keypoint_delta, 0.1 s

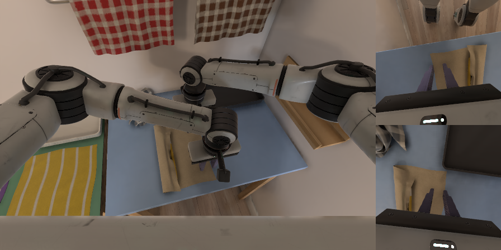R 21 539 351, 1 100 -4, 97 0 23, 30. L 66 540 201, -1 100 5, -97 0 -22, 30. Base. Head 0 56. Camera 574, 0 83 56, 100 0 0

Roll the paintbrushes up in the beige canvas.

R500506500500500500500500500 L500506499 B500500500
